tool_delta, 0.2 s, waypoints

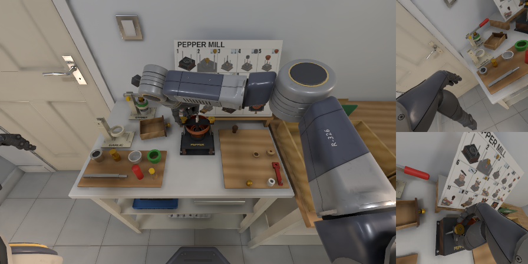R -53 424 438, -1 100 -1, 53 1 85, 28, tips 15 25 124, 24 68 126, 7 69 125, -10 40 66, -21 40 59. L -476 380 218, 0 100 0, 0 0 -100, 96, tips 15 12 123, 21 -106 124, 4 -106 125, -13 -107 122, -28 -104 102. Base. Head 0 49. Camera 578, 0 75 66, 100 0 0

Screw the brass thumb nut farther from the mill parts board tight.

R500500500501500453500t499499500i500500500m500501500r500500500l500500500 L500500500500500500500 B500501500 E501500
